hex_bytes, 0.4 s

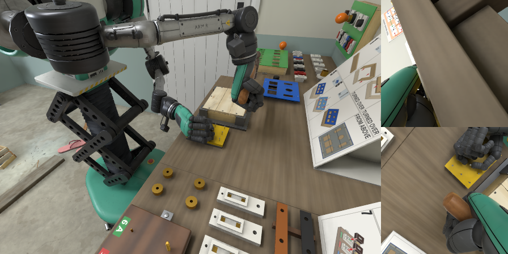R 192 267 408, 77 58 -27, -56 81 15, 0, tips 19 64 98, 21 42 63, 6 40 64, -9 36 61, -18 29 54. L 71 359 431, 99 13 -4, 4 0 100, 2, tips 17 -35 106, 18 -60 108, 6 -43 74, -10 -40 66, -22 -39 59. Base. Camera 1185, -1 62 78, 100 2 0

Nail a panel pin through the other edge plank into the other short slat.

800800800800800800FFF800800800800800800800800800800800800800800800800800800800800800FFF7FE7D28088018437F7800800800800800800800800800800800800
